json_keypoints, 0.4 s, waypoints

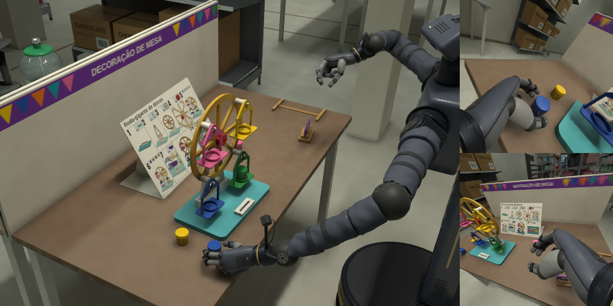R 444 -9 314, 9 68 -73, 99 -2 10, 20, tips 15 29 124, 24 64 126, 6 64 125, -10 40 66, -21 39 59. L 522 670 35, 80 -41 -44, -46 -89 0, 53, tips 15 -13 125, 24 -81 125, 6 -81 125, -10 -40 66, -22 -39 60. Base. Camera 2 1584 1049, 39 -75 -54, -89 -47 0
{"right": {"points": [433.4, -90.5, 401.0, 424.2, -8.3, 311.7, 463.6, -9.2, 315.7], "thumb": [15.4, 29.5, 124.3], "index": [24.1, 63.9, 125.5], "middle": [6.3, 64.3, 125.0], "ring": [-9.8, 39.9, 66.0], "little": [-21.3, 39.4, 59.4]}, "left": {"points": [425.6, 719.9, 87.0, 504.8, 637.8, 34.7, 538.4, 702.9, 34.6], "thumb": [15.0, -12.6, 124.6], "index": [23.5, -81.0, 125.3], "middle": [6.1, -80.8, 125.0], "ring": [-10.3, -40.1, 66.1], "little": [-21.8, -38.7, 60.0]}, "base": [0.0, 0.0, 0.000]}

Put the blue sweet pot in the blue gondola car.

{"right": {"points": [433.3, -90.5, 401.0, 424.1, -8.4, 311.8, 463.5, -9.2, 315.7], "thumb": [15.4, 29.4, 124.7], "index": [24.1, 64.5, 125.7], "middle": [6.3, 64.2, 124.9], "ring": [-9.8, 39.7, 66.1], "little": [-21.2, 39.3, 59.1]}, "left": {"points": [433.0, 717.1, 83.6, 512.2, 635.1, 31.2, 545.8, 700.5, 31.2], "thumb": [15.2, -12.3, 124.6], "index": [23.5, -81.2, 125.3], "middle": [6.1, -81.3, 125.0], "ring": [-10.3, -40.1, 65.4], "little": [-21.5, -38.7, 60.1]}, "base": [-0.1, 0.0, 0.000]}
